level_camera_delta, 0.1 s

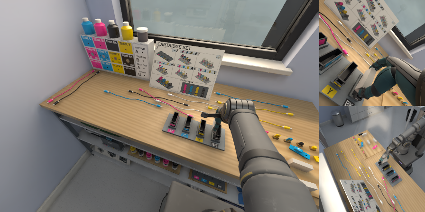R 249 440 327, 1 100 0, 43 0 90, 57, tips 13 3 104, 20 73 105, 5 73 105. Base. Camera 552, 0 72 70, 100 0 0

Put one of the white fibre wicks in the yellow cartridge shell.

R463514524500492501486t501517499i499492500m500492499
